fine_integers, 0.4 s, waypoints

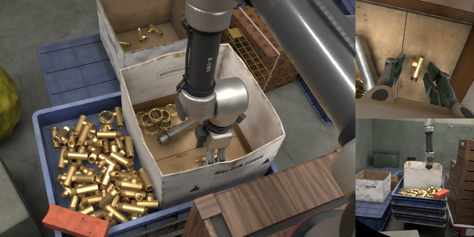R 170 -495 434, 0 1 -100, 12 99 1, 57. Camera 510 -102 1320, -28 -49 -83, -92 38 9
16958,-49512,43398,1965,31351,106,5666

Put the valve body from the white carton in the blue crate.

16932,-49482,42853,1968,31350,59,5665
